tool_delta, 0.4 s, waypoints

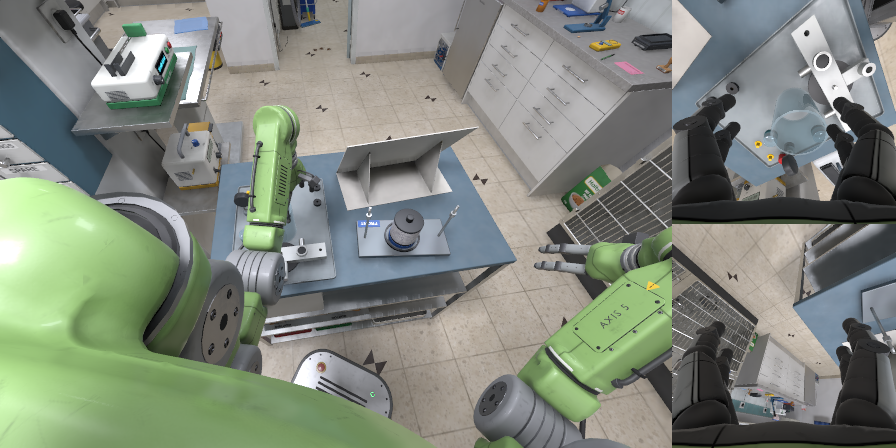R 509 492 205, 31 90 31, -89 15 44, 126, tips 18 -74 147, 18 74 147, -18 74 147, -18 -74 147. L -120 590 459, 1 100 0, -48 1 -87, 109, tips 18 63 147, 18 -62 147, -18 -63 147, -18 63 147. Base. Head 24 57. Camera 773, 0 84 54, 100 0 0

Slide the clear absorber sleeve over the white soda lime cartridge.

R500500500500500500500t500500500r500500500 L435531518499499500499t500500500i500500500m500500500r500500500 B500500500
